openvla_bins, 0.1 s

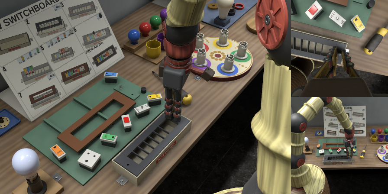R 84 42 967, 1 73 68, 38 -63 67, 14. Camera 1533, -1 -73 -68

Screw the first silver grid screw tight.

128 128 128 129 95 97 28
